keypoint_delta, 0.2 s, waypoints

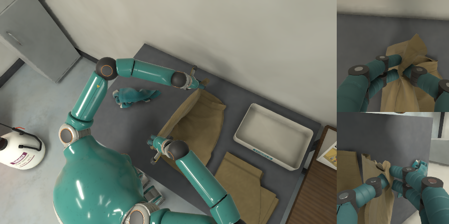R -159 916 242, -51 79 33, -67 -61 43, 0, tips 0 -12 145, 12 3 146, -12 3 146. L 56 1006 581, 40 84 37, 80 -12 -59, 0, tips 0 21 143, 12 4 145, -12 3 143. Base. Camera 1170, -9 92 39, 99 10 0

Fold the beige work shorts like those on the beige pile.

R520503486500501499500501499t500530482i500478487m500478487 L513503493501500500501500500t500475488i500519488m500517490 B500500500
